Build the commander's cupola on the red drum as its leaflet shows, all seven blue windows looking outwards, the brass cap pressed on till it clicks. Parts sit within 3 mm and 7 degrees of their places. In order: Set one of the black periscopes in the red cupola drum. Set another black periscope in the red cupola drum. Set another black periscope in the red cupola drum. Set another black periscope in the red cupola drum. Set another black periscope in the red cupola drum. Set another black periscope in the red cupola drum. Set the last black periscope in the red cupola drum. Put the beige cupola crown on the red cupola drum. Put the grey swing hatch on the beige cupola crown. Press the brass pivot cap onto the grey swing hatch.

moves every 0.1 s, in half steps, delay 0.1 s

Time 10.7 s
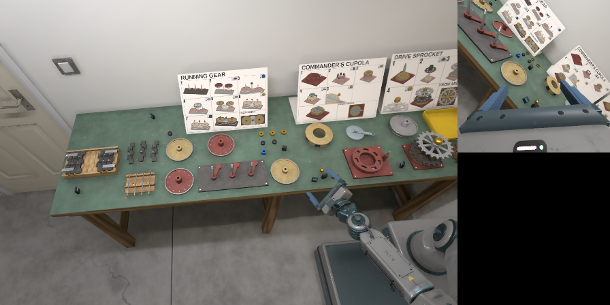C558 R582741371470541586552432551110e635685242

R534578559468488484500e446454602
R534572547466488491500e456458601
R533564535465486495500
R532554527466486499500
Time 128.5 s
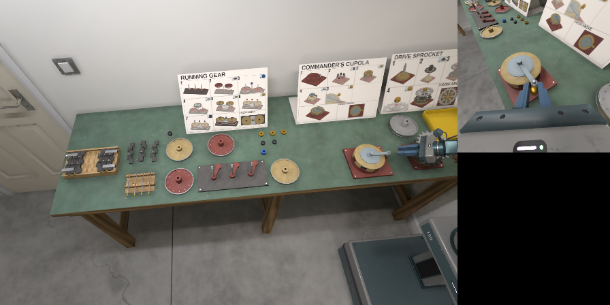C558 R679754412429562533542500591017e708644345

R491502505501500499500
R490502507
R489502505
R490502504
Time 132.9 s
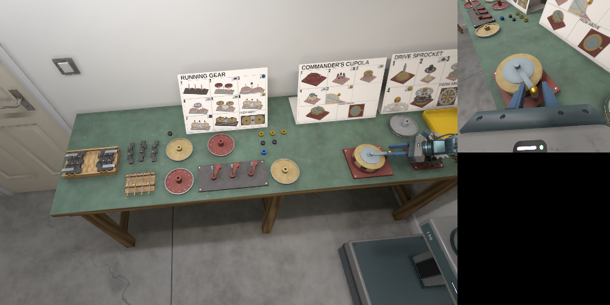C558 R673758415430564533542499591049e702647350

hold
hold
R501492499
R504474499500500503500
R516458493
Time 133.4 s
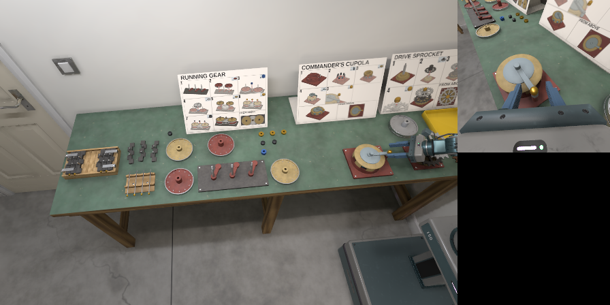C558 R673757415430563533542500591050e703647349

R537454484
R556454474
R566454470
R569458467
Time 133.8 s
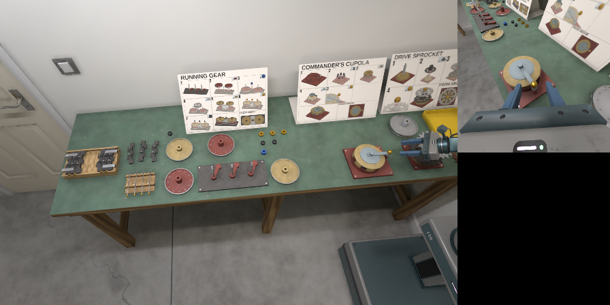C558 R682747411429563533542500591050e712641340

R564464469
R554470476
R541476482
R526484489
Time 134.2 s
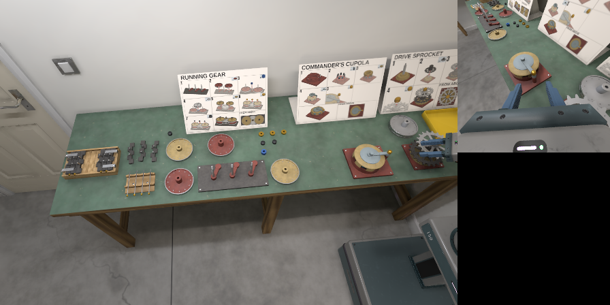C558 R695739405429563533542500591050e724637329

R511494495
hold
hold
hold
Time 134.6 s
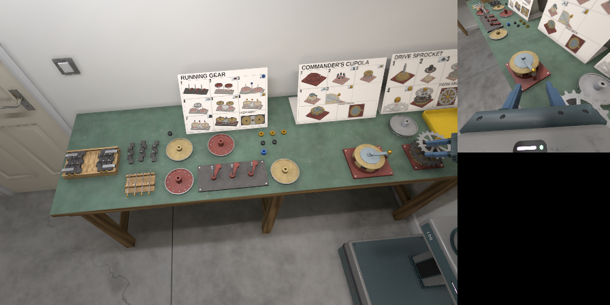C558 R698738404429563533542500591050e727637326

hold
hold
hold
hold
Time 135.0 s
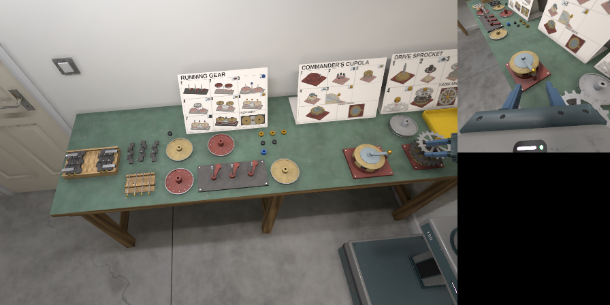C558 R698738404429563533542500591050e727637326

hold
hold
hold
hold
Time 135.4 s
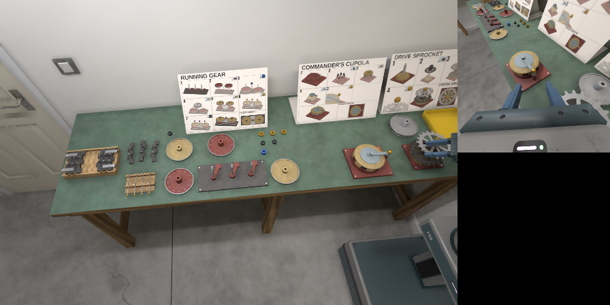C558 R698738404429563533542500591050e727637326

done
